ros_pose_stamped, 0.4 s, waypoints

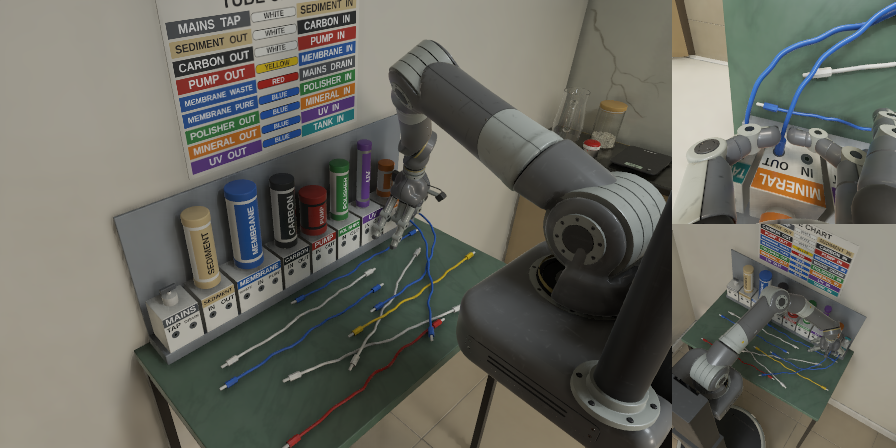R 673 -307 936, 15 -14 -98, -17 97 -17, 6, tips 0 -16 157, 30 117 164, 0 13 159, -30 119 162. Base. Camera -139 623 1715, 65 -53 -55, -63 -78 0
pose: {position: {x: 0.6731, y: -0.3070, z: 0.9360}, orientation: {x: -0.091, y: 0.991, z: -0.078, w: 0.067}}
gripper: {position: 0.0063}
thumb: {thumb_x: 0.0000, thumb_y: -0.0161, thumb_z: 0.1572}
index: {index_x: 0.0303, index_y: 0.1165, index_z: 0.1637}
middle: {middle_x: 0.0000, middle_y: 0.0135, middle_z: 0.1591}
ring: {ring_x: -0.0303, ring_y: 0.1187, ring_z: 0.1621}
base: {forward: 0.0000, left: 0.0000, turn_left: 0.000}

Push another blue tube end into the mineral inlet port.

pose: {position: {x: 0.6468, y: -0.2970, z: 0.9617}, orientation: {x: -0.108, y: 0.989, z: -0.077, w: 0.070}}
gripper: {position: 0.0133}
thumb: {thumb_x: 0.0000, thumb_y: -0.0200, thumb_z: 0.1579}
index: {index_x: 0.0303, index_y: 0.1245, index_z: 0.1573}
middle: {middle_x: 0.0000, middle_y: 0.0181, middle_z: 0.1604}
ring: {ring_x: -0.0303, ring_y: 0.1248, ring_z: 0.1565}
base: {forward: 0.0002, left: 0.0000, turn_left: 0.001}
